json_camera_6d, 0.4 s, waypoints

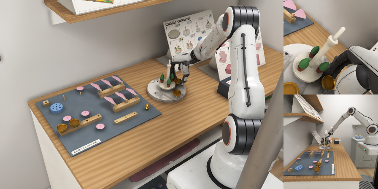R 200 -82 1536, -3 78 63, -64 -50 58, 40, tips 21 34 176, 34 95 179, 9 96 178, -15 61 80, -32 59 73. Base. Camera 898, 4 -80 -60
{"arm": {"position": [0.200, -0.082, 1.536], "rotation": [-0.767, 0.388, -0.510, -0.641, -0.498, 0.584], "gripper": 0.040, "thumb": [0.021, 0.034, 0.176], "index": [0.034, 0.095, 0.179], "middle": [0.009, 0.096, 0.178], "ring": [-0.015, 0.061, 0.080], "little": [-0.032, 0.059, 0.073]}, "base": [0.000, 0.000, 0.000]}

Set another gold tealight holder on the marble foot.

{"arm": {"position": [0.199, -0.098, 1.523], "rotation": [-0.767, 0.389, -0.510, -0.641, -0.498, 0.584], "gripper": 0.057, "thumb": [0.021, 0.028, 0.176], "index": [0.034, 0.105, 0.178], "middle": [0.009, 0.105, 0.178], "ring": [-0.015, 0.059, 0.084], "little": [-0.031, 0.057, 0.076]}, "base": [0.000, 0.000, 0.000]}
